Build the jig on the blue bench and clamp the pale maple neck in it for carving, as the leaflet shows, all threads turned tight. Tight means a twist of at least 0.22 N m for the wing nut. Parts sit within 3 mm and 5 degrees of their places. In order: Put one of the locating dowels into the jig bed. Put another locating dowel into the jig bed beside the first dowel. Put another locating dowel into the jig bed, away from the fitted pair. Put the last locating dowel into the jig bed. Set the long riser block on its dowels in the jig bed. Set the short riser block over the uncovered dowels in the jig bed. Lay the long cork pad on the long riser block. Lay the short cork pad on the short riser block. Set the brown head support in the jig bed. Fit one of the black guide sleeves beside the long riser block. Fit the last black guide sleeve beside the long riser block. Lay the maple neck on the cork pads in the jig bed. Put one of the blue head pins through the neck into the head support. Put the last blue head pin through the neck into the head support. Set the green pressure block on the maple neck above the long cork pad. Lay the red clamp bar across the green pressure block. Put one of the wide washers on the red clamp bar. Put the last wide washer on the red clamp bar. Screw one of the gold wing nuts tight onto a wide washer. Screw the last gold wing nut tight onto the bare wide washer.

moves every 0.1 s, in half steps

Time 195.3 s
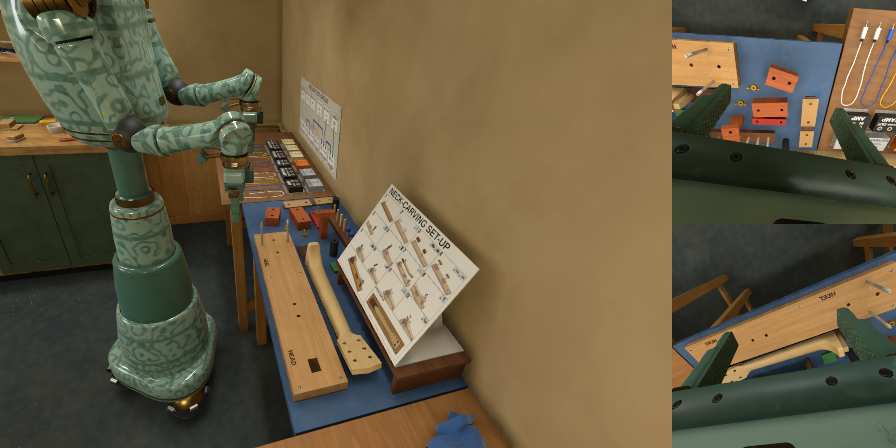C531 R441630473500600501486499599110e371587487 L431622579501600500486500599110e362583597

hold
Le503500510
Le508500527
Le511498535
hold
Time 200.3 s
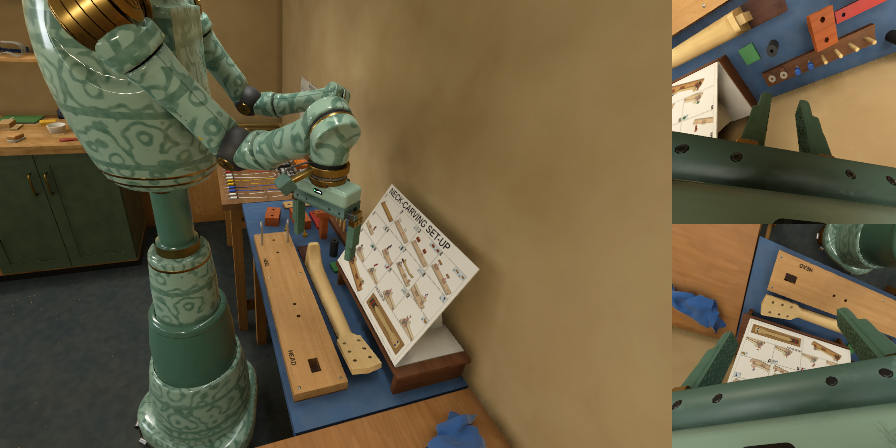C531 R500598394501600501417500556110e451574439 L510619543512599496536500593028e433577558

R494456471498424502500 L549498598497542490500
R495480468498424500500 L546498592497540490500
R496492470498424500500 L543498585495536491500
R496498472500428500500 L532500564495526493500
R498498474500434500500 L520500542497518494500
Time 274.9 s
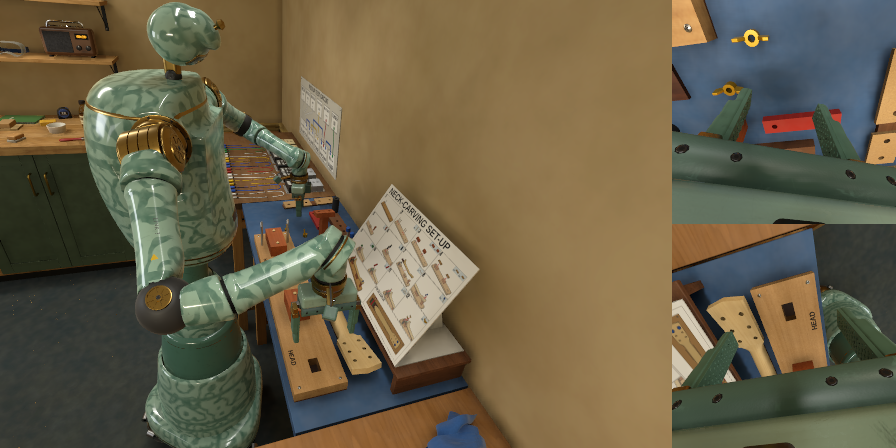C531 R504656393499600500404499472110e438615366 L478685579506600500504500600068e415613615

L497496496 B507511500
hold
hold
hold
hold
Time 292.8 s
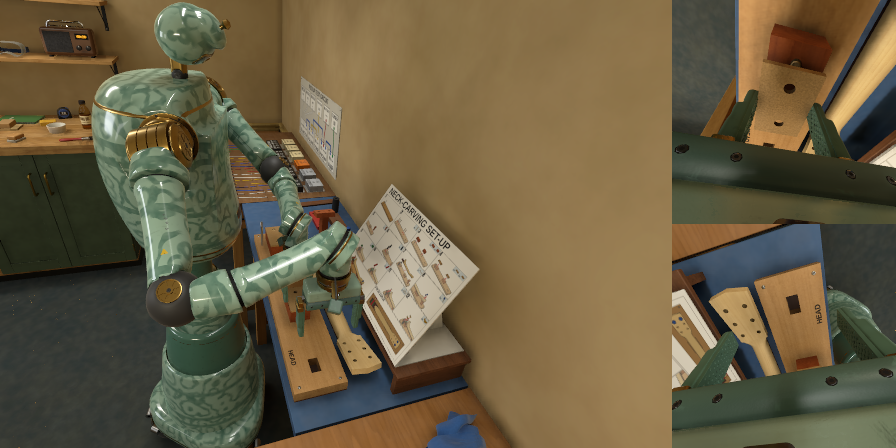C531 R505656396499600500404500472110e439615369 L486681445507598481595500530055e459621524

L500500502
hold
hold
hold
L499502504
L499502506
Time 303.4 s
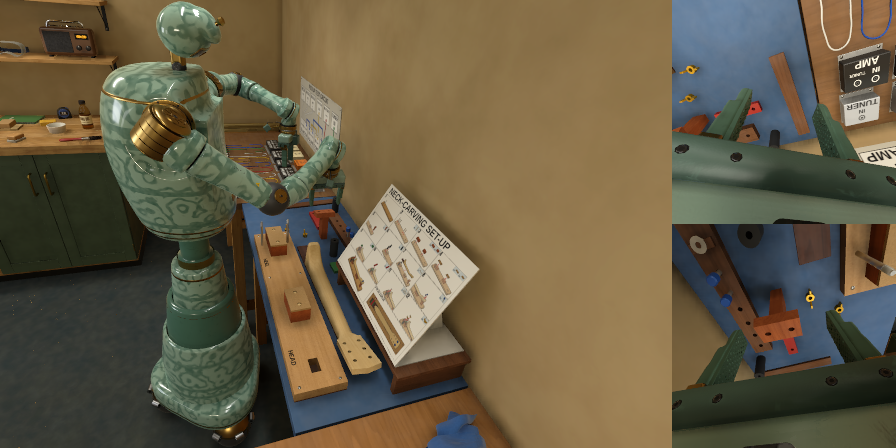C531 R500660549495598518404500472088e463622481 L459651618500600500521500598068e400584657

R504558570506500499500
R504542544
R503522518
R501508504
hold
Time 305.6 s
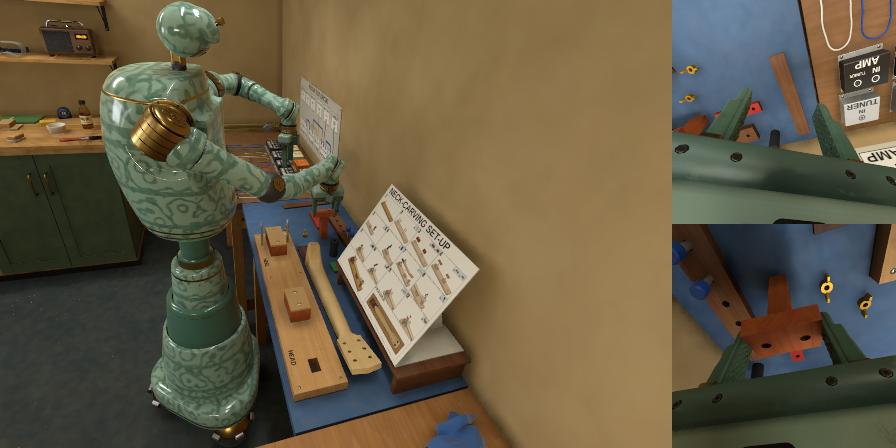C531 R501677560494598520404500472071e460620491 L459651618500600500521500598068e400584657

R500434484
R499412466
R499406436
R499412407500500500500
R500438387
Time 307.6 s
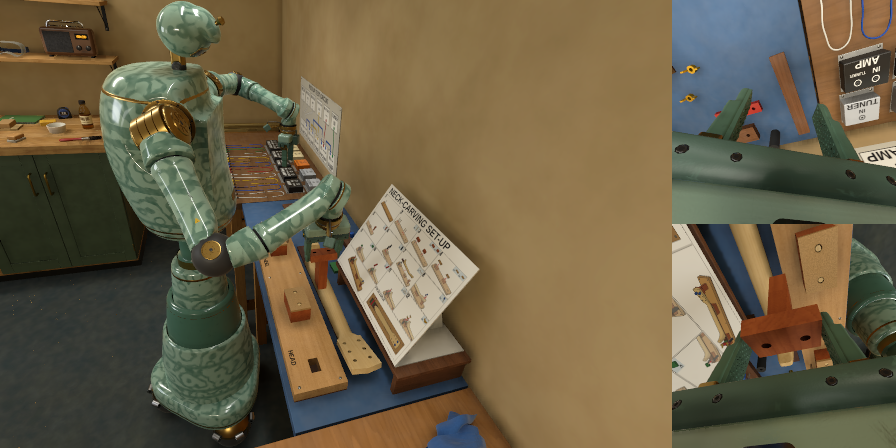C531 R500652453494598521404501470071e442621409 L459651618500600500521500598068e400584657

R497498379500498500500e459484457
R498502379e465484465
R499512381e468492476
R499526381e474504490
R497552385e479524507
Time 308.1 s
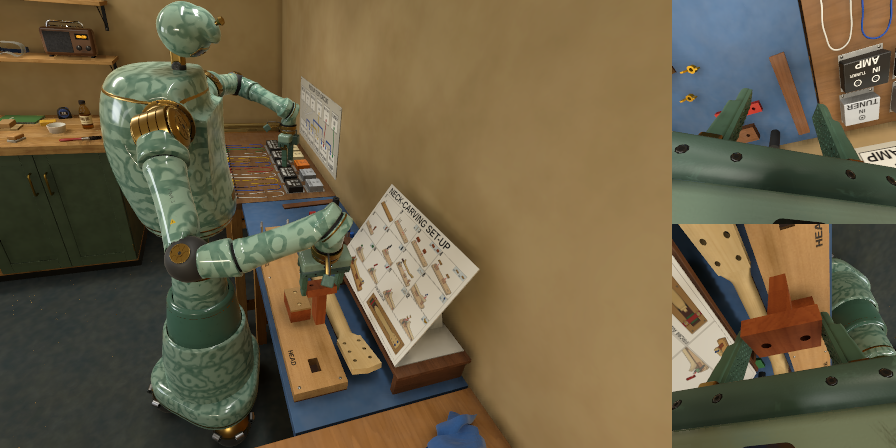C531 R500655421494597522405501470071e433619401 L459651618500600500521500598068e400584657

R497572395e489536524
R497566422
R497546452
R499524478
hold
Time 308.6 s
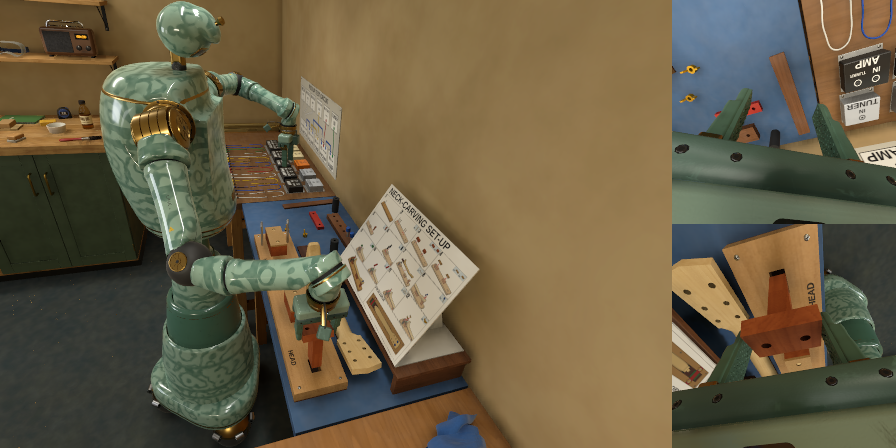C531 R499668403494598521405501470071e432625405 L459651618500600500521500598068e400584657

hold
hold
R500500502500498500500
hold
R500502502
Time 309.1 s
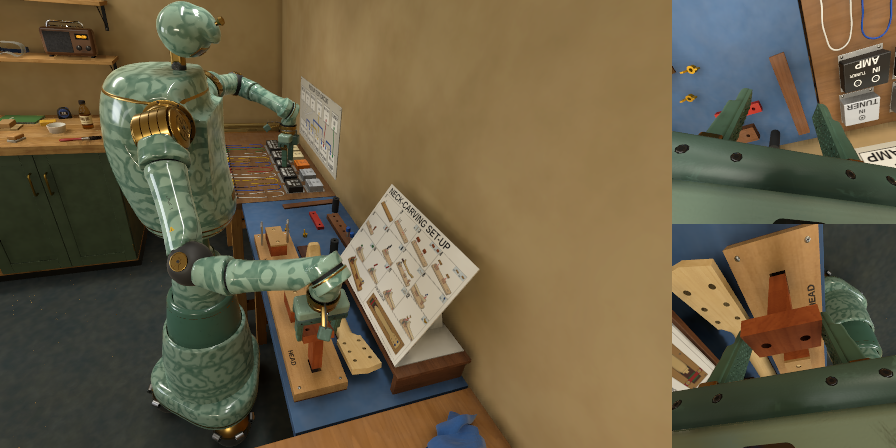C531 R499669403494598521405501469071e432625406 L459651618500600500521500598068e400584657

R500506502
R500508500498500502500
R500508500
R500510502
R500510502
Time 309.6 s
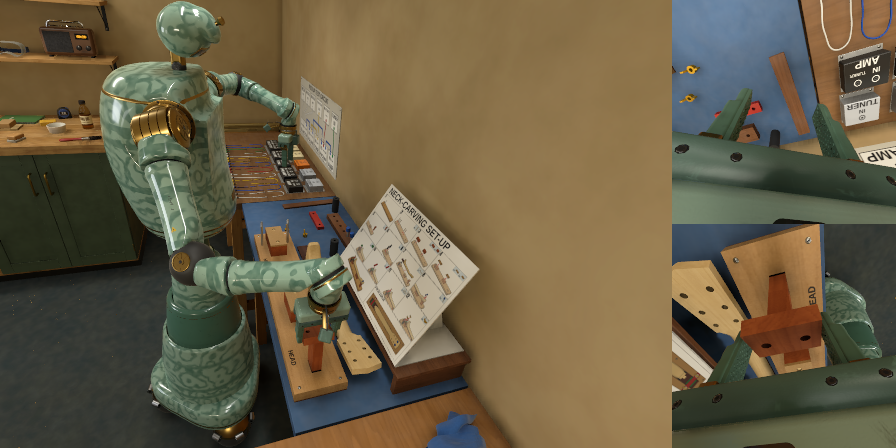C531 R499671403493598520405500469071e433626407 L459651618500600500521500598068e400584657

R500508498
R500508498
R500508500
R498510500
R498510500
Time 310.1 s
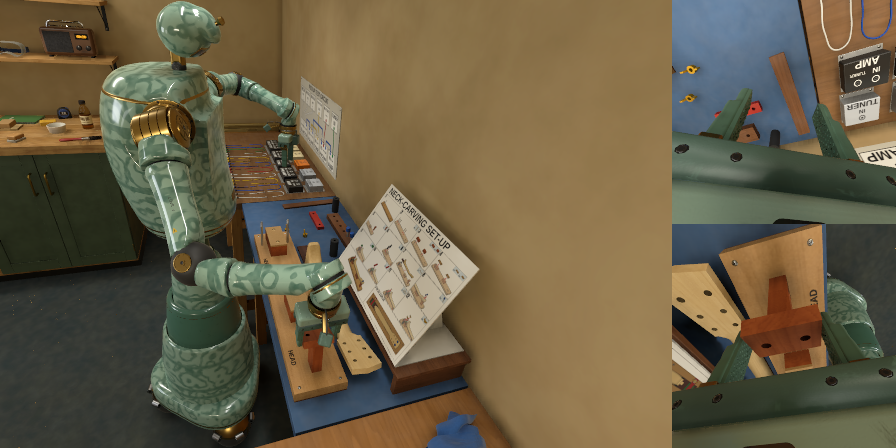C531 R500674403493598520405500469071e433627408 L459651618500600500521500598068e400584657

R498510500
R500508500
R500508500
R500508500
R500508500
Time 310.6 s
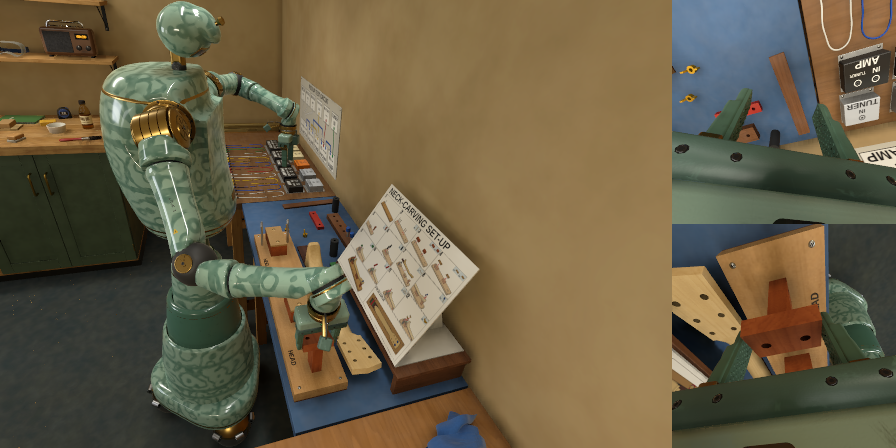C531 R500676403493598520405500469071e433628409 L459651618500600500521500598068e400584657

R498508500
R498508500
R500508500
R500504500
hold
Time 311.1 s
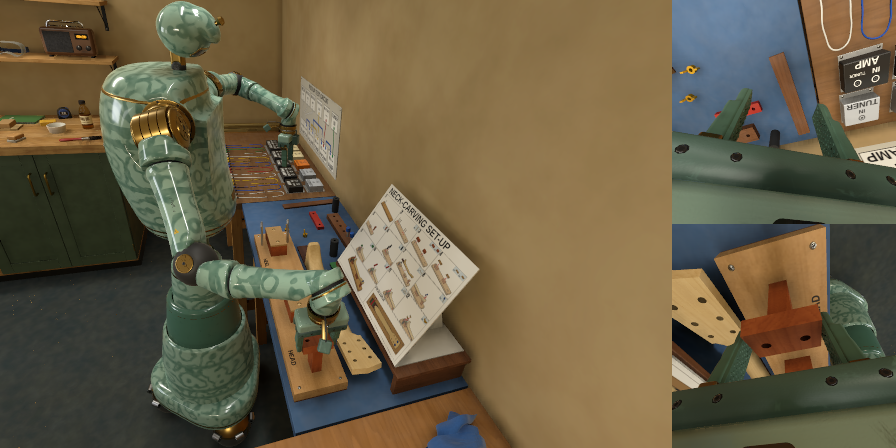C531 R500678403493598520405500469071e433628410 L459651618500600500521500598068e400584657

hold
R500500500
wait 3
R500500500500500500513
hold
hold
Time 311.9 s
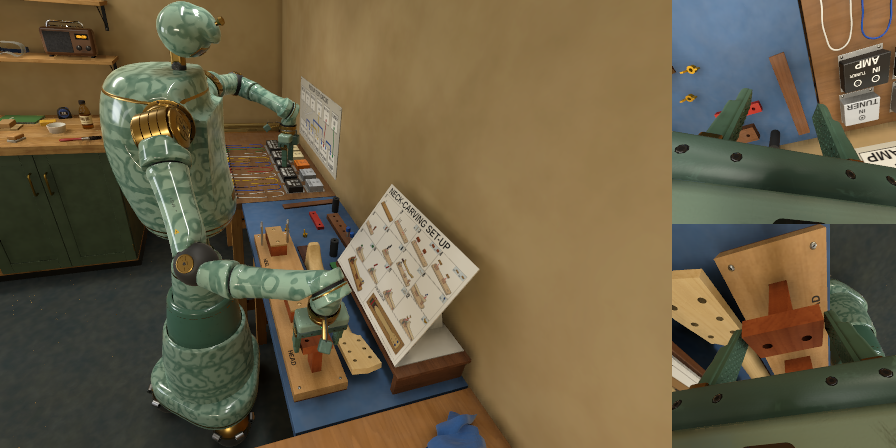C531 R500678403493598520405500469084e433628410 L459651618500600500521500598068e400584657

hold
hold
hold
L500500500500500500478
R498488500 L512500498500500498500
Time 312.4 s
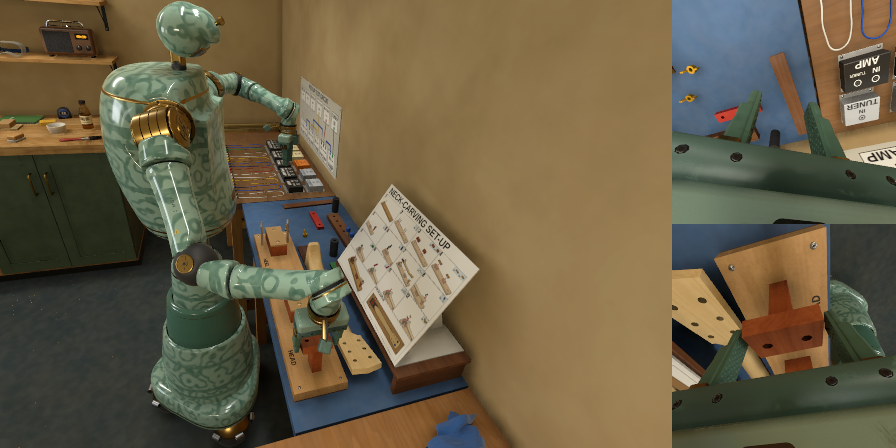C531 R500678403493598520405500469084e433628410 L460651618500600500521500598046e400584657

R498470500 L528500498
R498444502500502500500 L556504496499500494500
R501422504 L584510492499500490500
R497416523493508497500 L603532489498500488500
R491424546487514496500 L616556489498500486500
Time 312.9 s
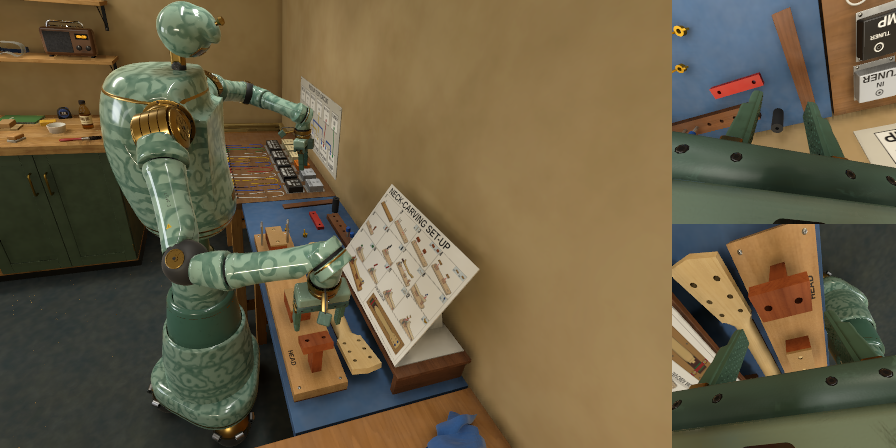C531 R499661406496599516404500473084e431622402 L479656616507600499521500598046e411591653

R484450569481520495500e480480475 L618576491498502486500
R480476584477526495500e488490488 L618584491498502484500
R482494573481522497500e497496496 L614586489498500484500
R489498548488514498500 L606584491500500486500
R493500523494508499500 L582566492500500488500
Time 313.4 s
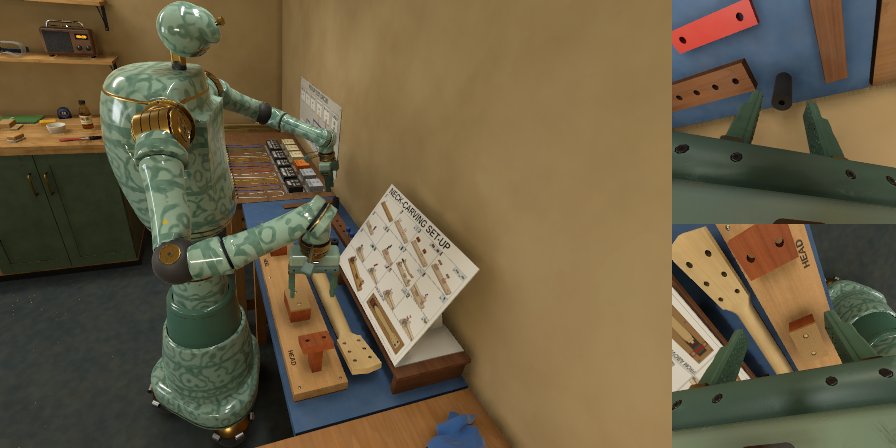C531 R495656423500600500401500489084e428619399 L509678613517598496522500598046e430607639

R497500508 L554546494
L526524498501500494500
L508510501
hold
hold
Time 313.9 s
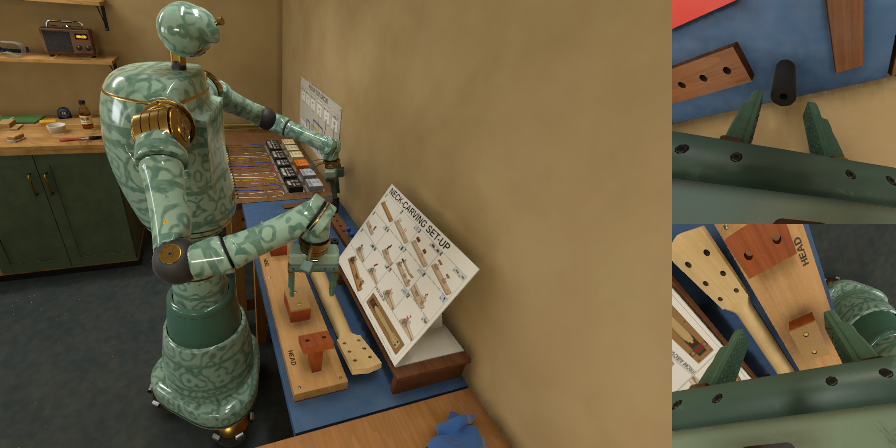C531 R495656423500600500400500490084e429619399 L514682613521598496522499598046e435611634

L500504500
L500512498
L498524498
L498532498
L500528500
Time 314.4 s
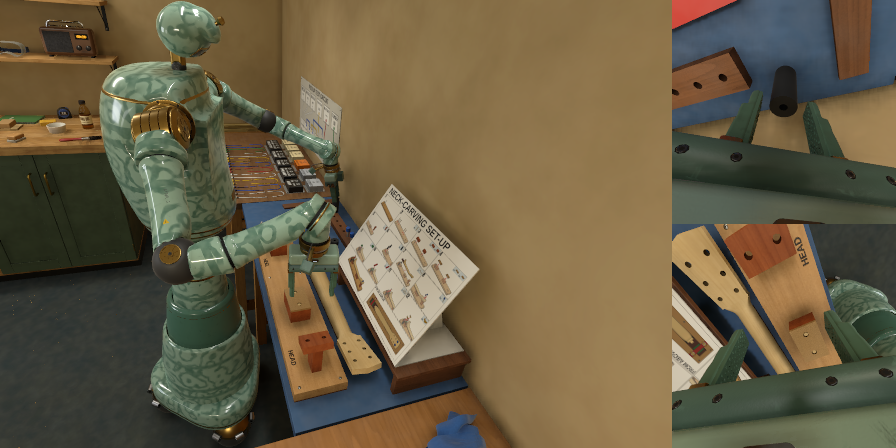C531 R495656423500600500400500490084e429619399 L514688613521598496522499598046e435613632

L500520498
L500510500
L498504500500500500460
L500500500500500500460
L500500500500500500460
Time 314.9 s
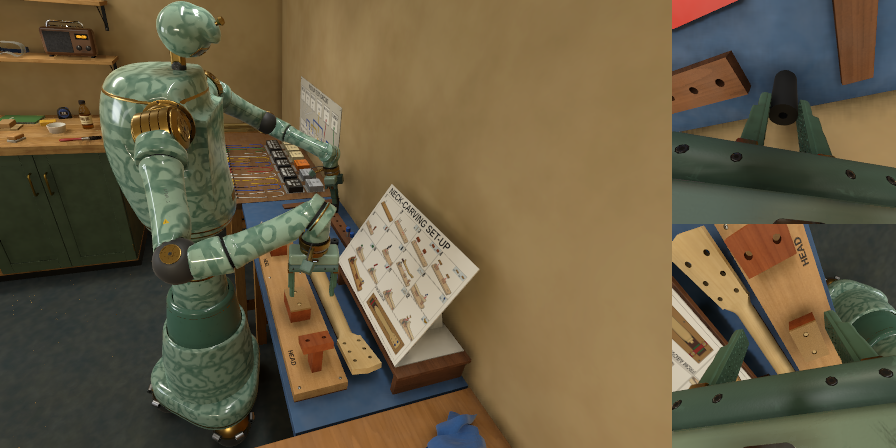C531 R495656423500600500400500490084e429619399 L514690613520598496522499598029e435615631

L500500500500500500490
L500500500500500500490
L500500500500500500490
L500498500
L500482500
L498462498500502498500
L492436487500510498500
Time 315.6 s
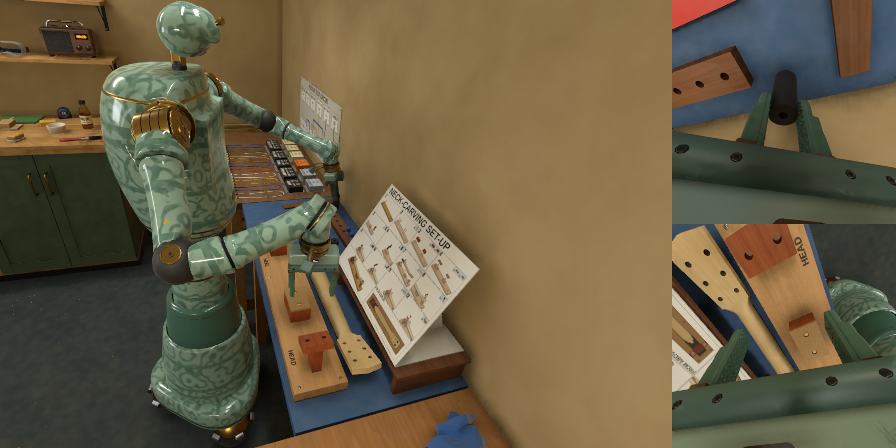C531 R495657423500600500400500490084e429619399 L513685612521598496523499597029e435613632

L482414472500520500500
L470402444500540502500
L456402418498558502500
L445408401498572502500
L438420394498576502500
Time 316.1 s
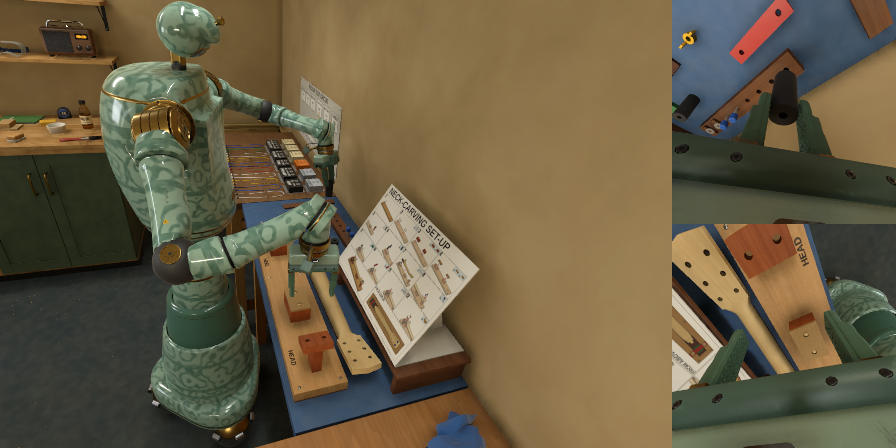C531 R495656423500600500400500490084e429619399 L503661594517598487564499577029e433605639

L436448392500578502500
L435474390500580502500
L435492390498580502500
L436498392498580502500
L436498392500580500500
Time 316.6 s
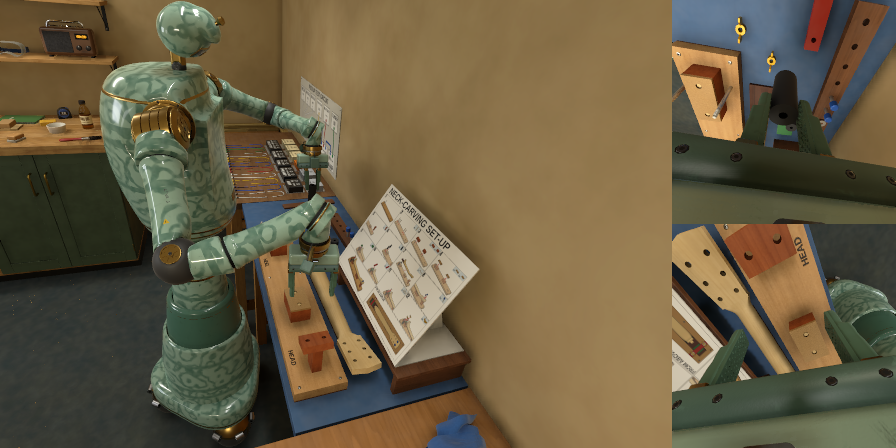C531 R495656423500600500400500490084e429619399 L487656566504598480599500516029e439606634

L436498394500578500500
L436498396500576500500
L437498398498576500500
L439498404498574500500
L447498413500566500500
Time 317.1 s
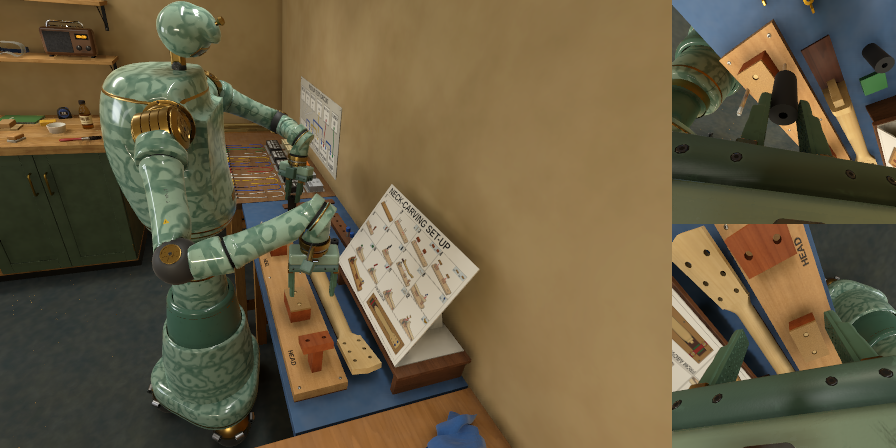C531 R495656423500600500400500490084e429619399 L471656539490598482586499450029e450610618

L460498433500550500500
L474500457500532500500
L487500482500514500500
hold
hold
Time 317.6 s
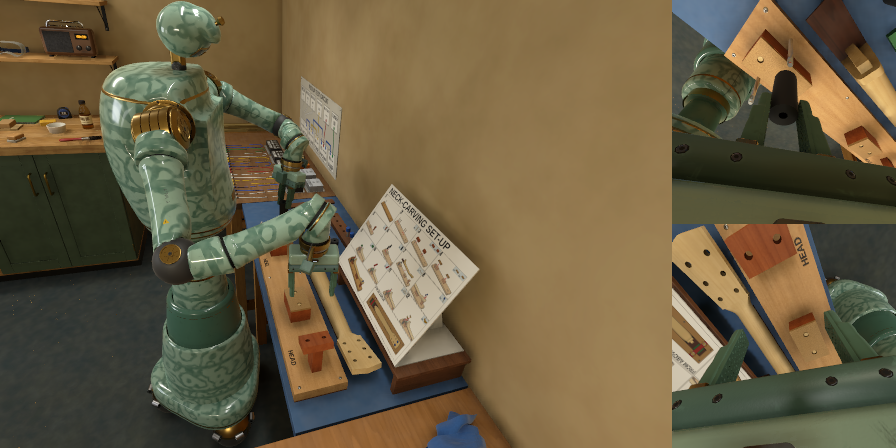C531 R495656423500600500400500490084e429619399 L466656531487598485574500433029e455611609

hold
hold
L503500504
L505502505
L505502507
L505502507
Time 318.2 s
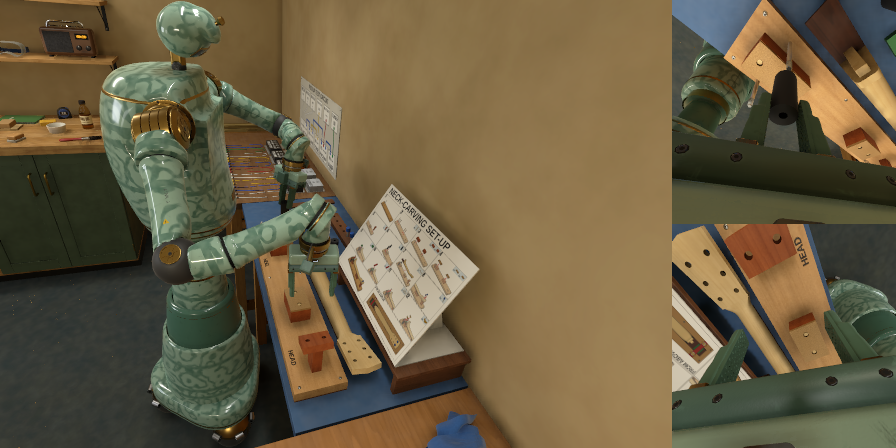C531 R495656423500600500400500490084e429619399 L467656532487598485575500433029e455611609

L505502507
L507502505498500500500
L507502505
L505502507
L505502507
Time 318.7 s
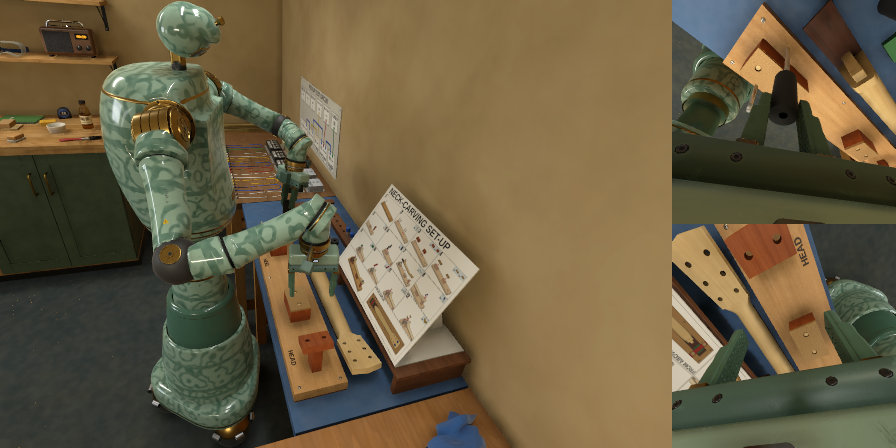C531 R495656423500600500400500490084e429619399 L469657534487598484575499433029e454611611

L505504505
L503506504
L500508502
L500510500
L500510500
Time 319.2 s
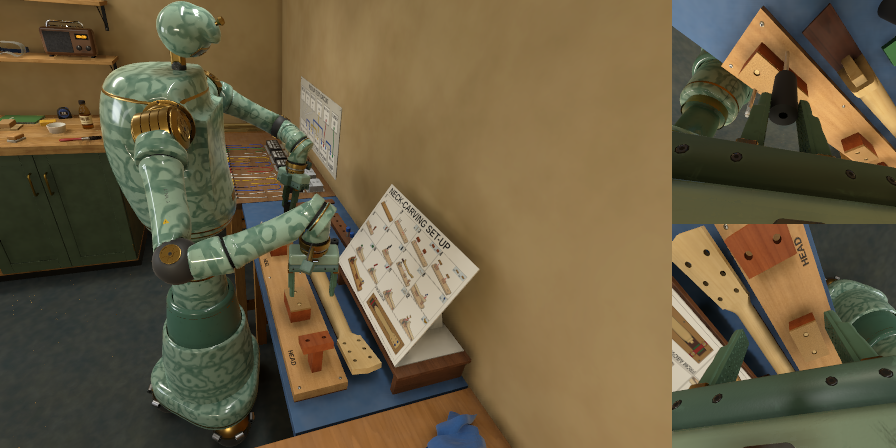C531 R495656423500600500400500490084e429619399 L469659535487598484575499434029e453612611

hold
hold
hold
L500510500
L500522500
L500536500
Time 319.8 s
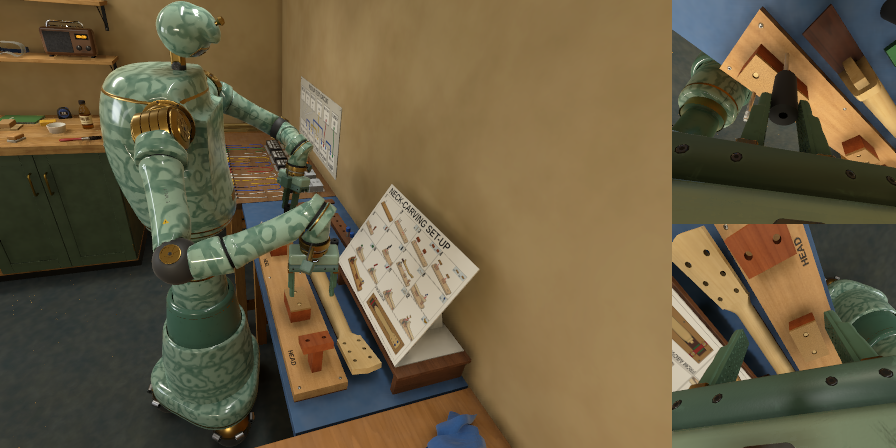C531 R495656423500600500400500490084e429619399 L469662535487598484575499433029e452614611

L500546500
L498564502e475542492
L498574502e470548490
L498580502502500500500e472546486
L498566498
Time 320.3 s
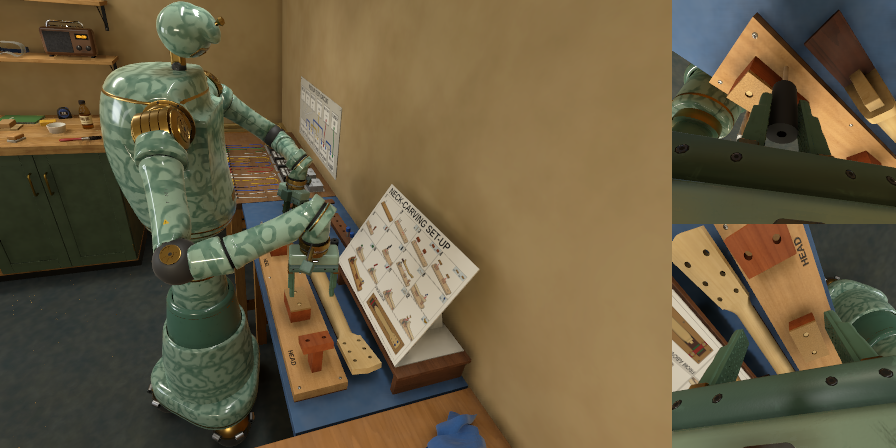C531 R495657423500600500400500490084e429619399 L470676535486598484575500433027e447623609

L498542500
L498528500
L500514500
L500504500500500500515
hold
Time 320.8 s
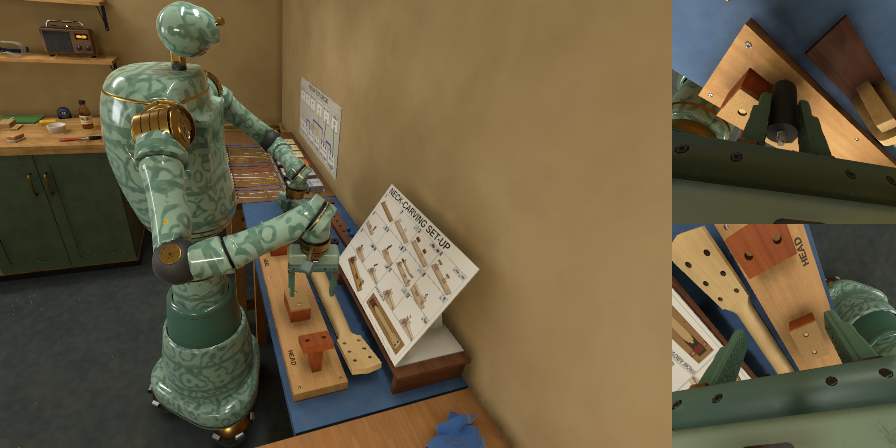C531 R495656423500600500400500490084e429619399 L470683535487598484575499433041e444626608

hold
hold
hold
hold
L500496500
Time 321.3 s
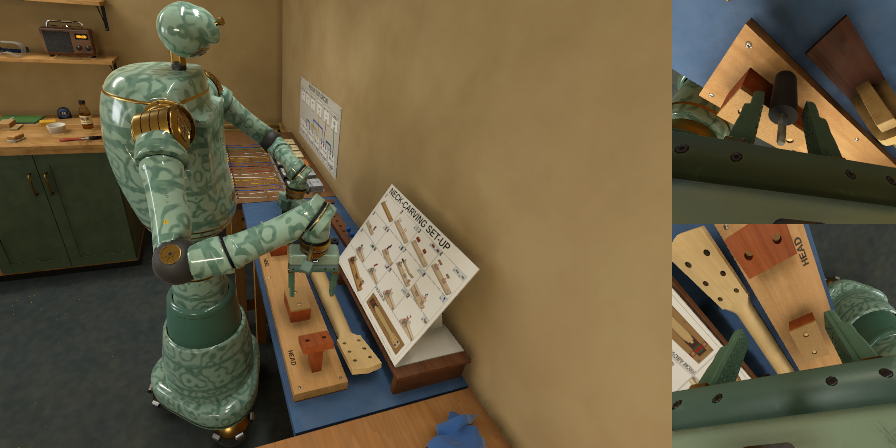C531 R495656423500600500400500490084e429619399 L469683535486598484575500433042e444626608

L500482500
L500464500
L500442500
L502432502
L512448500502504500500
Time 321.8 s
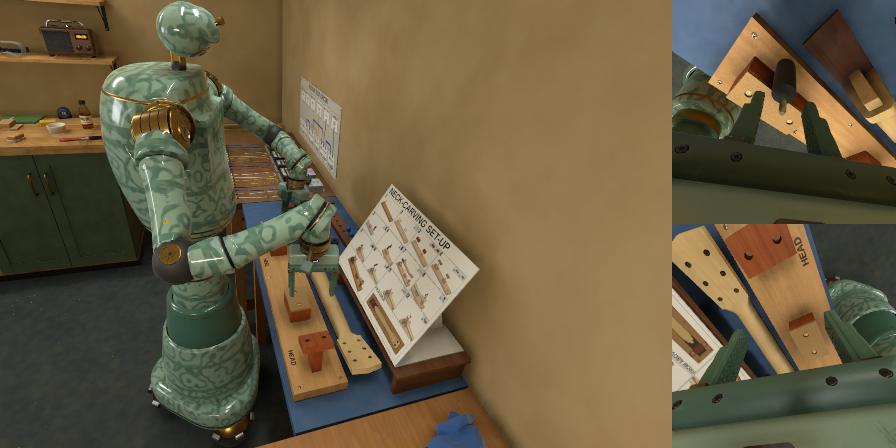C531 R495656423500600500400500490084e429619399 L470672535487598484575499433042e448620609

L530472496504506497504
L561490491507512495500
L589498489511516490500
L607508486510520488500
L617520487510522486500
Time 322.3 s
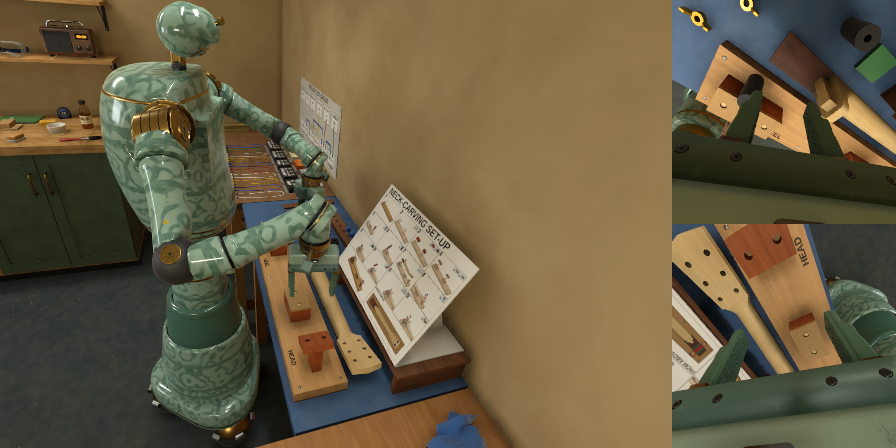C531 R495657423500600500400500490084e429619399 L488669532491599492566500425046e456615599

L615542487510520486500
L605560489510518486500
L577560491508514487500
L550544495504510489500
L524524499
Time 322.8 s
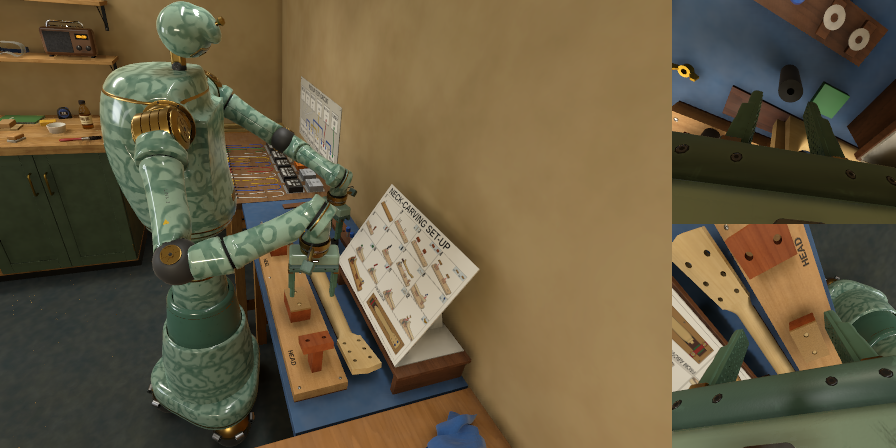C531 R495657423500600500400500490084e429619399 L511681530499600501555501416046e459615578

hold
hold
L500500500
hold
hold
Le491514493
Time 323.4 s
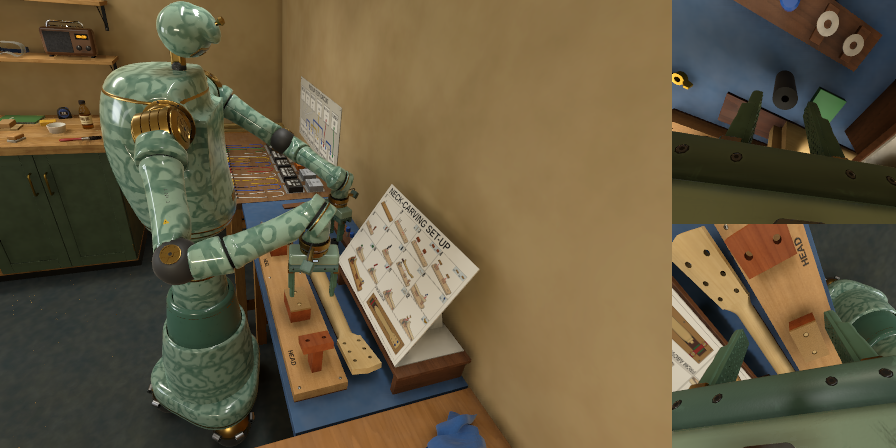C531 R495657423500600500400500490084e429619399 L512682530500600500554500416046e459615577

Le484524488
L498500498e484526486
Le488518488
hold
hold
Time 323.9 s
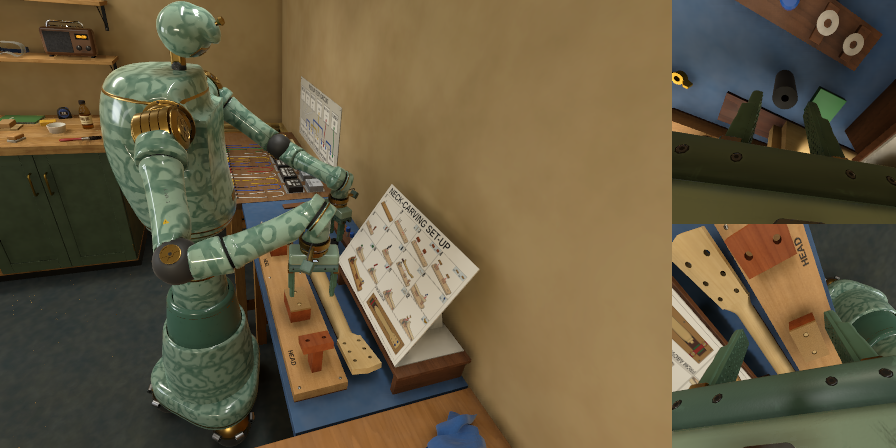C531 R495656423500600500400500490084e429619399 L512682530500600500554500416046e456619575

hold
hold
Le507490507
Le514480512
Le516476514
hold
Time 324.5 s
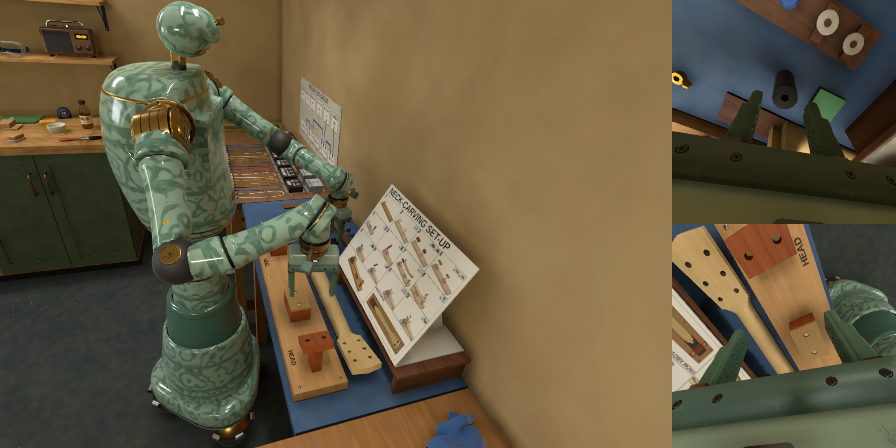C531 R495657423500600500400500490084e429619399 L512682530501600501554500416046e458616577

hold
hold
hold
Le509484507
Le518470510
Le520466509
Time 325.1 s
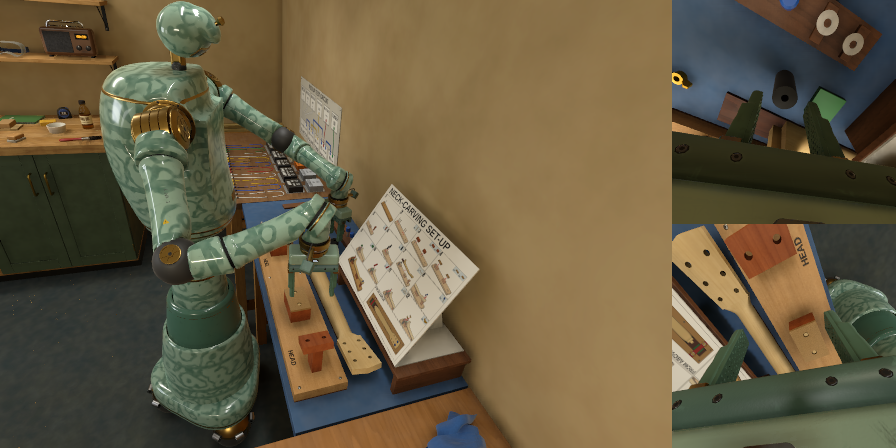C531 R495656423500600500400500490084e429619399 L512682529501600501554500416046e460613578

L500498502e517468506
L500498502e515468504
Le508478501
hold
hold
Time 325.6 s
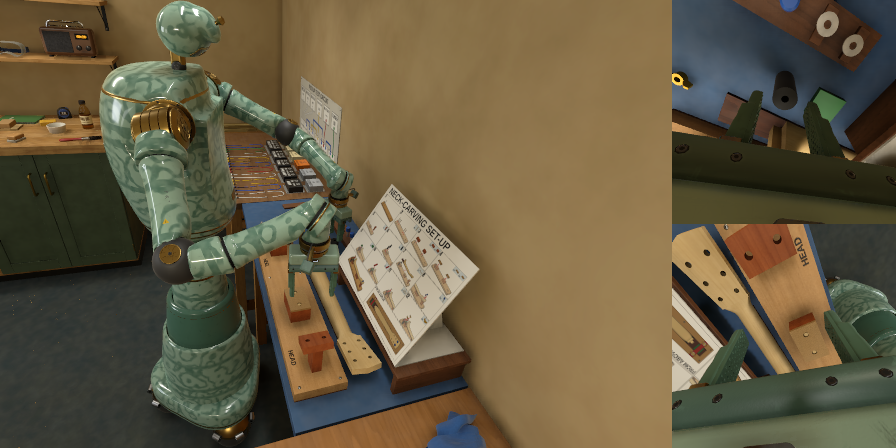C531 R495656423500600500400500490084e429618399 L512682530500600500554500416046e463607579

hold
L500506500
L500514500
L500526498498502498500
L500532498
L500528500
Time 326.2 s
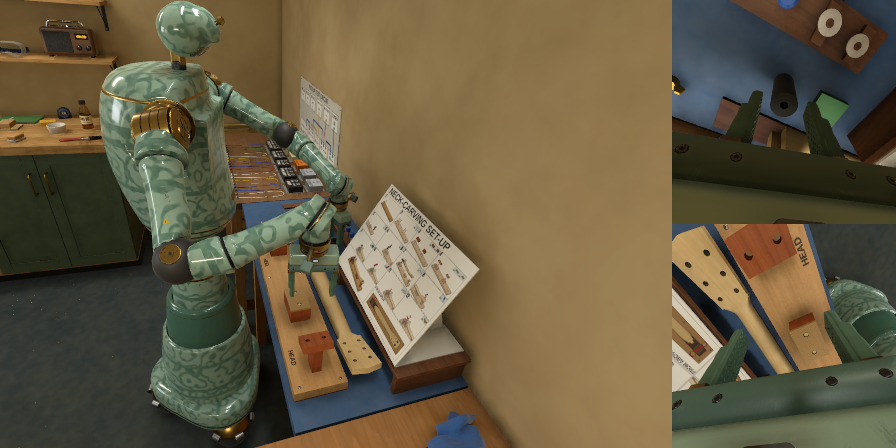C531 R495657423500600500400500490084e429619399 L512687529501600499553499416046e462609577

L500518500
L500510500
L500504500500498500460
L500502500500498500460
L498500500500500500460
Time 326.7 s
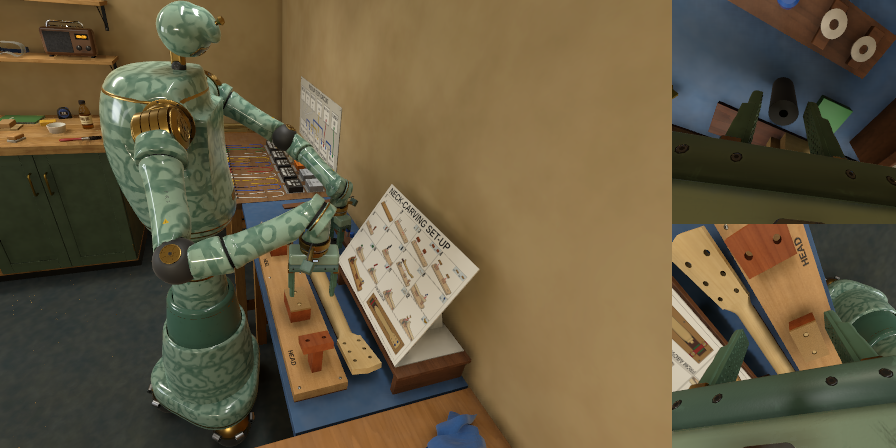C531 R495656423500600500400500490084e429619399 L512690529501600499554499416046e461611575

hold
hold
hold
L500500500500500500471
hold
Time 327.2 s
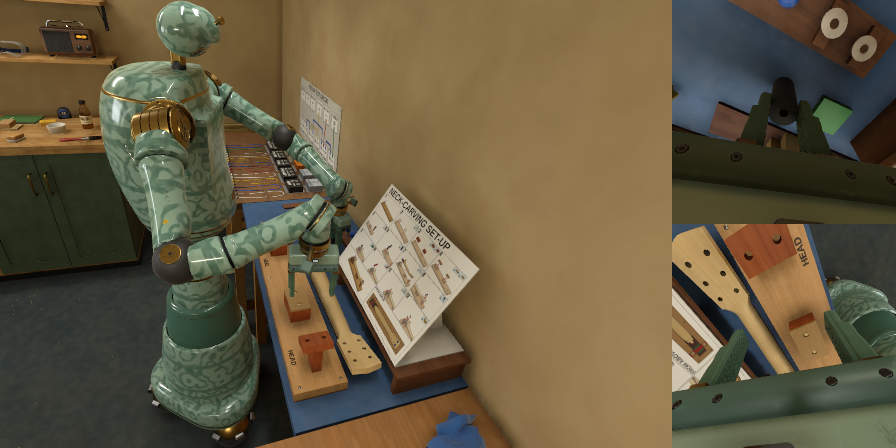C531 R495656423500600500400500490084e429619399 L512690529501600499554499416029e461611575

hold
hold
L500496500
L498486500
L496468501
L482444503
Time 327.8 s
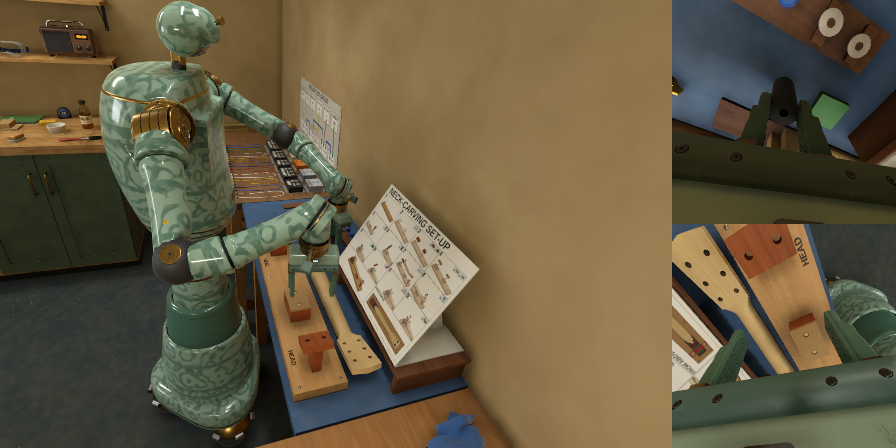C531 R495657423500600500400500490084e429619399 L512686529501600499554499416029e462609577

L466426503500502500500
L438418505500504500500e514460571
L416422504500506502500e510456571
L406444506501508504500
L410468505501506504500
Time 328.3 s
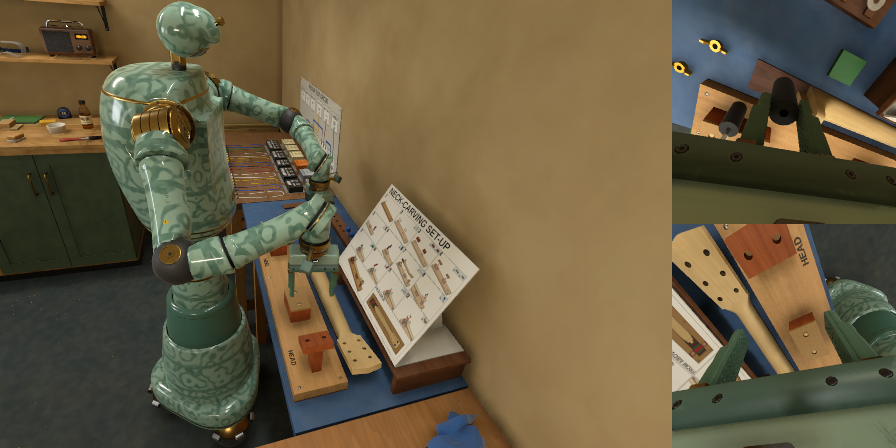C531 R495656423500600500400500490084e429619399 L493668530502600499550498413029e464600594

L432486504500504502500
L456496502
L478500501500502502500
hold
hold
hold
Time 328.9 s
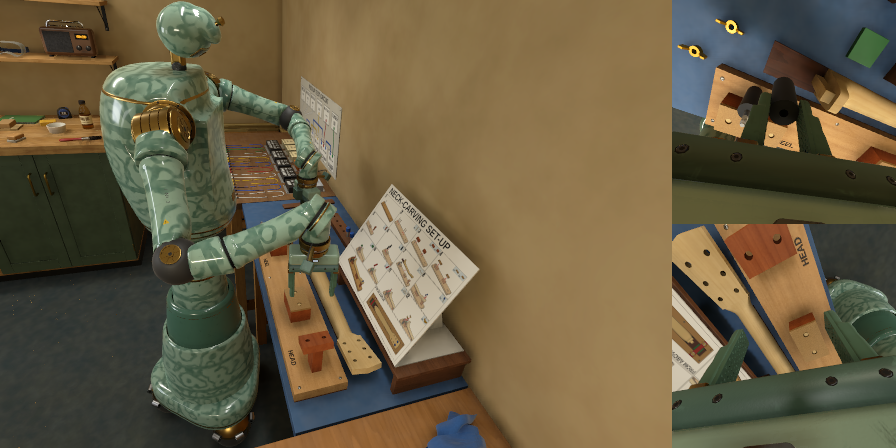C531 R495656423500600500400500490084e429619399 L485667531501600499548499412029e464599599

B498498500
B493493500
B485485500
B479479500
B477476500
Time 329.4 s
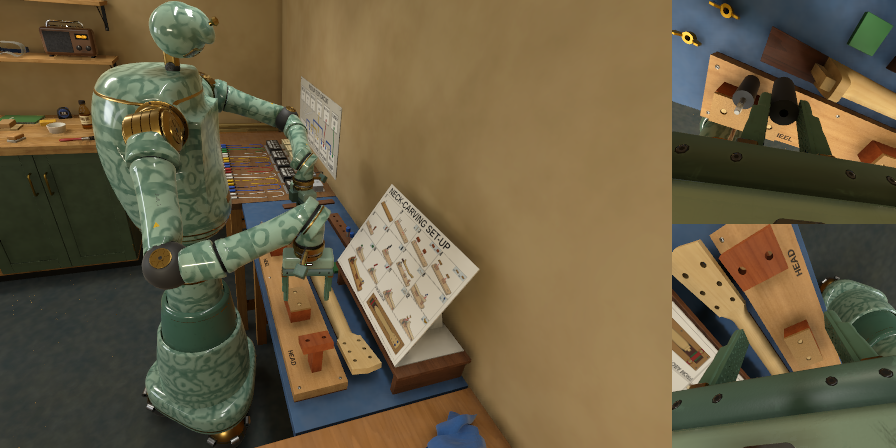C531 R490656418500600500400500490084e424619393 L481667525501600499548499412029e459599593

B479478500
B483483500
L503500506500500500500 B490490500
hold
hold
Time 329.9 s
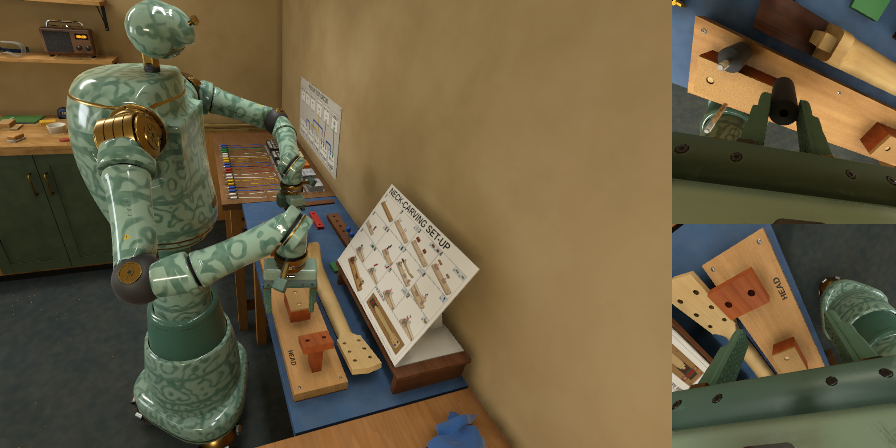C531 R483656409500600500400501490084e417619384 L474667516501600500548499412029e452599585

L502500502
hold
hold
hold
hold
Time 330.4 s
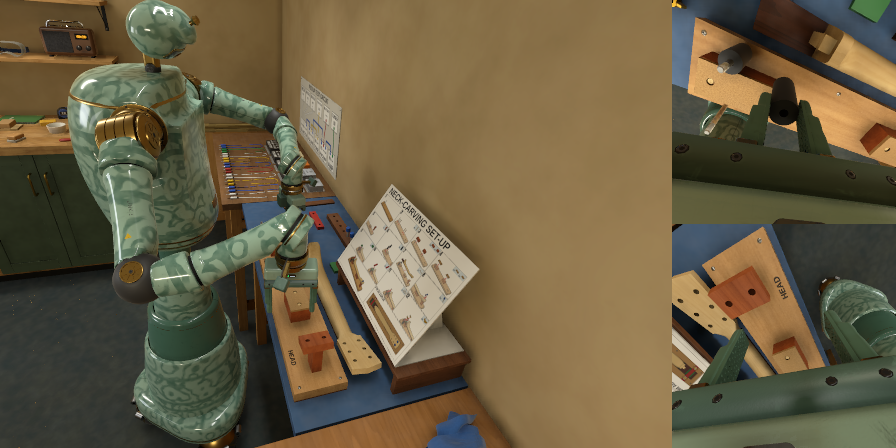C531 R484656409500600500400500490084e417619385 L474667517501600500548499412029e453599585

hold
L488488504500502500500
L475472508500504500500
L454454515500508500500
L436446521502510500500
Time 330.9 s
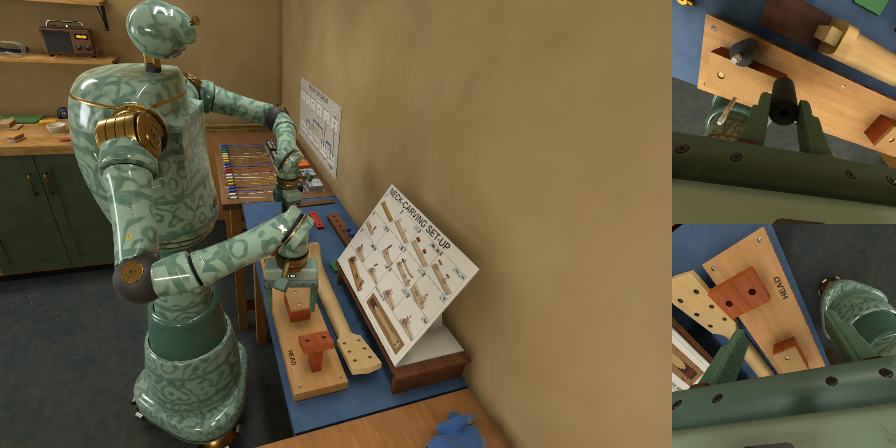C531 R484657409500600500400500490084e417619385 L469662518501600499546499411029e453596588

L417458526502514502500
L409476527502516502500
L411490527500516502500
L423496523500512502500
L444500518502510502500
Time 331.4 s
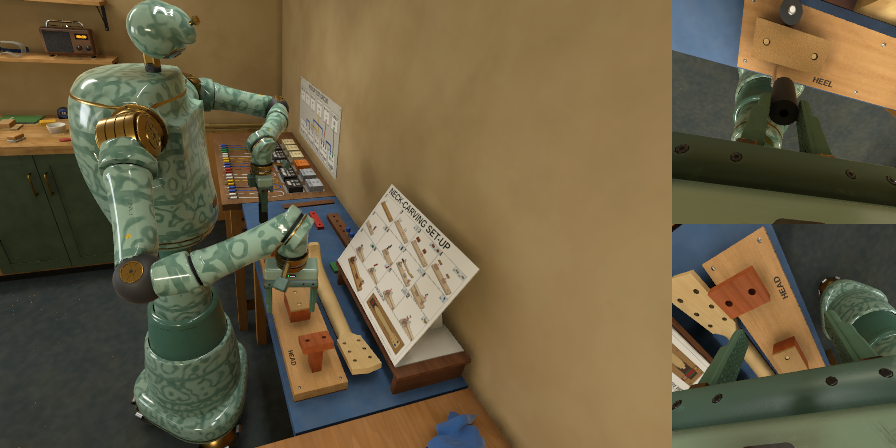C531 R484656409500600500400500490084e417619385 L448656525501600499534499406029e451591596

L465500511502506502500
L482500505
hold
hold
hold
L502500502
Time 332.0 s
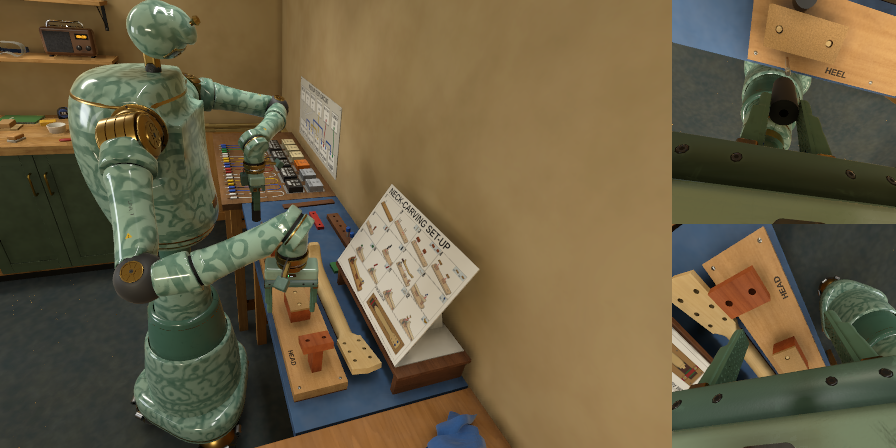C531 R484656409500600500400500490084e417619385 L443656526501600500532500405029e450591597

L506502501
L508502503
L508502503498500500500
L510502503
L510504503
